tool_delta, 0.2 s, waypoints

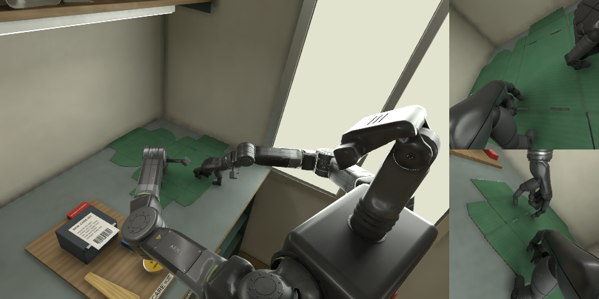R 33 770 828, -13 99 8, -97 -15 20, 30, tips 17 15 107, 16 77 108, 7 44 74, -10 41 66, -22 39 60. L -140 757 811, 0 100 2, 4 2 -100, 39, tips 12 -12 120, 15 -89 123, 6 -44 75, -10 -40 66, -21 -39 60. Base. Camera 1621, 8 58 81, 99 -14 0

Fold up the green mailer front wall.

R497507507499500500498t499502500i500500500m500500500r500500500l500500500 L502502515498501501498t500499500i501502501m500500501r500500500l500500501
